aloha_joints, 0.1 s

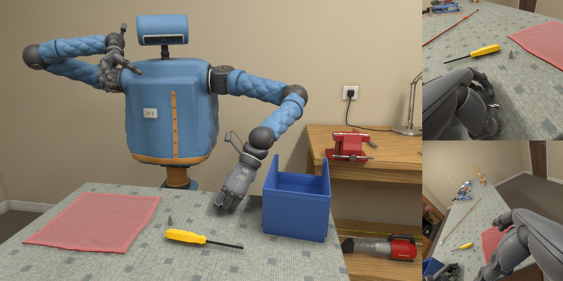R joints 116 34 -72 139 -113 89 -21, 385 -12 356, 32 77 -54, 88 -46 -14, 96, tips 17 -13 122, 29 106 124, 6 107 125, -18 107 121. L joints 75 66 -86 91 -84 42 -157, 539 332 7, -17 -42 -89, -99 9 14, 10, tips 17 -28 107, 26 -64 109, 6 -44 74, -13 -40 66. Torso joints 428. Camera 1292 489 452, -92 -22 -31, -22 97 -3
[1.315, 1.154, -1.508, 1.580, -1.460, 0.734, -2.741, 0.10, 0.017, -0.028, 0.107, 0.026, -0.064, 0.109, 0.006, -0.044, 0.074, -0.013, -0.040, 0.066, 2.022, 0.594, -1.253, 2.421, -1.968, 1.554, -0.365, 1.00, 0.017, -0.013, 0.122, 0.029, 0.106, 0.124, 0.006, 0.107, 0.125, -0.018, 0.107, 0.121, 0.428]

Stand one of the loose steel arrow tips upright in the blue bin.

[1.339, 1.151, -1.554, 1.574, -1.445, 0.710, -2.749, 0.11, 0.018, -0.027, 0.108, 0.026, -0.065, 0.109, 0.006, -0.044, 0.075, -0.013, -0.040, 0.067, 2.022, 0.594, -1.253, 2.421, -1.968, 1.554, -0.365, 1.00, 0.017, -0.013, 0.122, 0.029, 0.106, 0.124, 0.006, 0.107, 0.125, -0.018, 0.107, 0.121, 0.428]
